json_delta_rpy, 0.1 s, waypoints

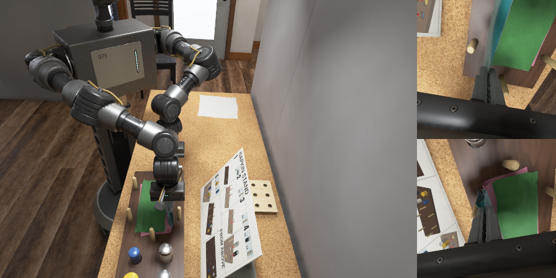R 664 -131 146, 0 0 -100, -60 -80 0, 2. L 503 -10 147, 0 0 -100, -60 -80 0, 2. Base. Camera 1128 -414 934, -55 53 -65, 65 75 6

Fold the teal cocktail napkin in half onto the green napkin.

{"right": {"position": {"x": -3.2, "y": -5.1, "z": -6.1}, "grip": 0.05}, "left": {"position": {"x": -3.2, "y": -4.9, "z": -5.9}, "rotation": {"roll": 0.0, "pitch": -0.1, "yaw": 0.1}, "grip": 0.00}, "base": {"forward": 0.0, "left": 0.0, "turn_left": -0.1}}
